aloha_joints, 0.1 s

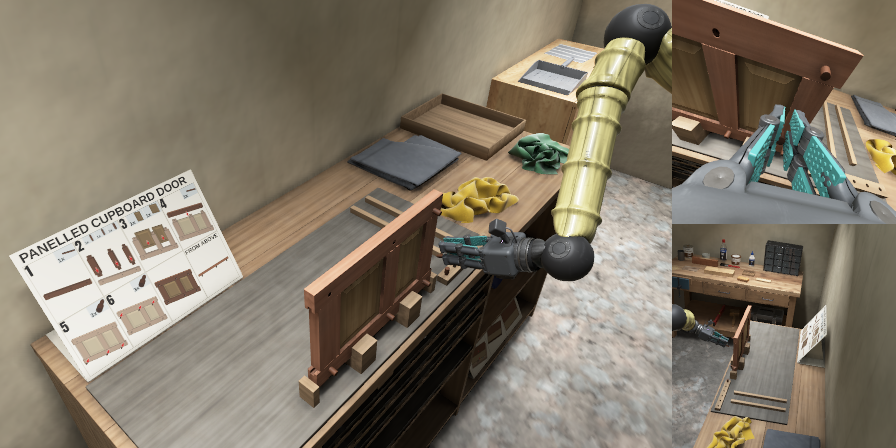R joints 117 21 52 123 -142 -87 129, 762 -46 223, 88 -24 -42, -27 -96 -2, 11. Torso joints 679. Base. Camera 680 794 918, 30 -73 -61, -93 -38 0
[2.049, 0.375, 0.905, 2.142, -2.483, -1.513, 2.249, 0.09, 0.679, 0.000, 0.000, 0.000]

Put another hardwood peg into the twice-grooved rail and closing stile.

[2.053, 0.252, 0.901, 2.090, -2.530, -1.645, 2.301, 0.00, 0.679, 0.000, 0.000, 0.000]
